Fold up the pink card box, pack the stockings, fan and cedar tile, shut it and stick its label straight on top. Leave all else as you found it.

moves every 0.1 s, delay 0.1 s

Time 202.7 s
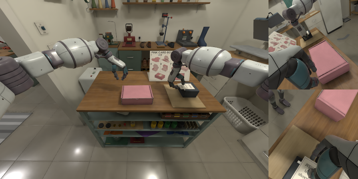C540 R593612399571571500429571500029t521534653i530583655m506584655e627545307 L471596402500600492400500497018t522461653i530423655m506423654e386542316 E500540

hold
Rt500502500i500499500m500498500
Rt500505500i500496500m500495500
Rm500495500
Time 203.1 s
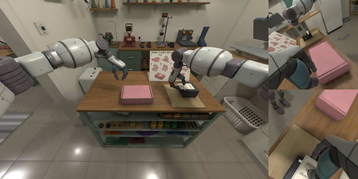C540 R594613399570571500429570500029t521534653i530583654m506583655e627545307 L471596402500600492400500497018t522461653i530423655m506423654e386542316 E500540

Rt500504500i500496500m500494500
Rt500504500i500496500m500494500
Rt500504500i500496500m500494500
Rt500504500i500496500m500494500
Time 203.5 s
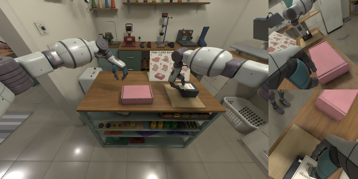C540 R594613399570571500429570500018t522539653i530578654m506576655e627545307 L471596402500600492400500497018t522461653i530423655m506423654e386542316 E500540

Rt500504500i500496500m500494500
Rt500504500i500496500m500494499
Rt500504500i500495500m500494499
Rt500504500i500495500m500496500
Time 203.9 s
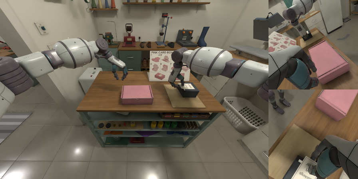C540 R594613399570571500429570500007t522544653i530573655m506568655e627545307 L471596402500600492400500497018t522461653i530423655m506423654e386542316 E500540

Rt500505500i500495500
Rt500499500i500495500m500501500
Rt500503499i500499500m500498499
Rt500508497i500497498m500496498
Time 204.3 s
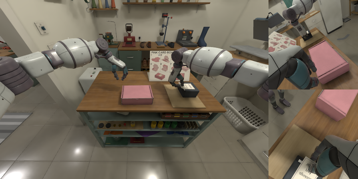C540 R594612399571571500429571500001t522545654i530567655m506566655e627545307 L471596402500600492400500497018t522461653i530423655m506423654e386542316 E500540

Rt501514496i499494497m500495498
Rt501515495i499493497m500494497
Rm500495498
hold
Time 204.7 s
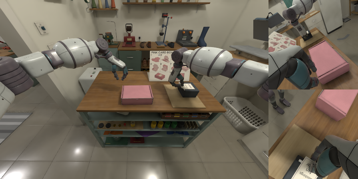C540 R594612399571571500429571500000t521548653i529566654m506565654e627545307 L471596402500600492400500497018t522461653i530423655m506423654e386542316 E500540

hold
hold
R501494501e501494499
R503487501e502491498
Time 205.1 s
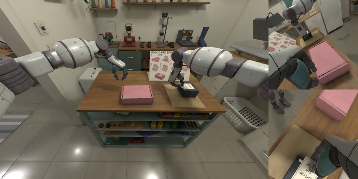C540 R594612399571571500429571500000t521548653i529566654m505565654e627545307 L471596402500600492400500497018t522461653i530423655m506423654e386542316 E500540

R505481501e502490499
R507478500
R512476500
R515473500
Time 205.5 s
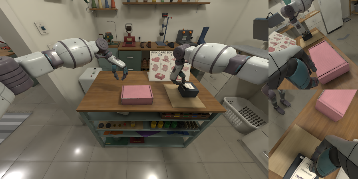C540 R596606399570571501429570500000t522549653i529565653m505564654e628541306 L471596402500600492400500497018t522461653i530423655m506423654e386542316 E500540

R517469500
R516464500
R513457500e503480496
R509456500e500479499
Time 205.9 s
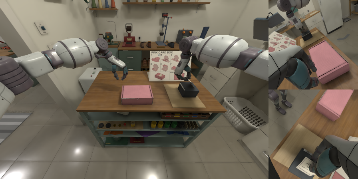C540 R602593399570571501429570500000t522549653i529565653m505564654e631537304 L471596402500600492400500497018t522461653i530423655m506423654e386542316 E500540

R505470500e499486500
Re498496502
hold
hold
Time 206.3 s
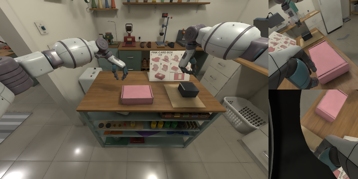C540 R605581399570571501429570500000t522549653i529565653m505564654e631531303 L471596402500600492400500497018t522461653i530423655m506423654e386542316 E500540

hold
hold
R483501496500492499500
R466504492500484499500
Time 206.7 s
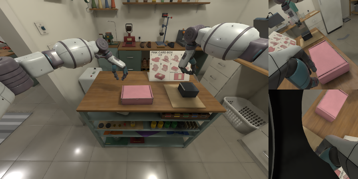C540 R605582399571571500429571500000t522549653i529565653m505564654e631531303 L471596402500600492400500497018t522461653i530423655m506423654e386542316 E500540

R456505490500480500500e498501502
R457505490500480500500e497500503
R458505490500480500500t500512496m501495497e496498503
R458505490499480501500
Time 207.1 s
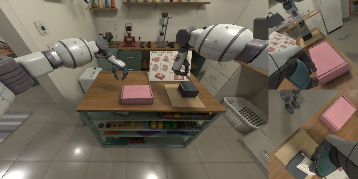C540 R590583396569570518432571483000t522549653i529565653m505564654e630531304 L471596401500600492400500497018t522461653i530423655m506423654e386541316 E500540

R458503491499480501500
R459506490499480500500
R459504491500480500500
R459503491500480501500e491498507
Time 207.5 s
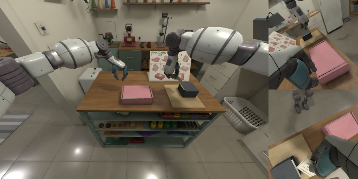C540 R572585393561570537440571464000t522549653i529565653m506564654e628533306 L471597402500600491400500497018t522461653i530423655m506423654e386542316 E500540

R459502491499480501500
R459502491499479500500
R459504491499479500500
R459504492500480500500
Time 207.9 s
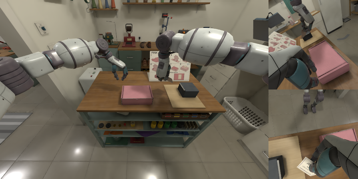C540 R554586390548570552453571448000t522549653i529565653m506564654e623533310 L471597402500600492400500497018t522461653i530423655m506423654e386542316 E500540

R460504492500480501500e487499509
R459505491500480501500
R460505491500480500500
R460507491500479500500
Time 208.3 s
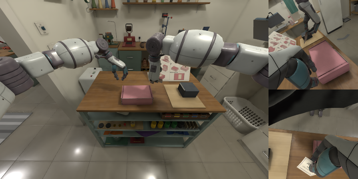C540 R537588387531570564470571436000t522549653i529565653m506564654e618533313 L471596402500600491400500497018t522461653i530423655m506423654e386542316 E500540

R461508493500480500500
R460509493499480500500e483502510 L503501500
R460510493499480500500 L517502497501500500500
R463512493500481501500 L532504493503500500500
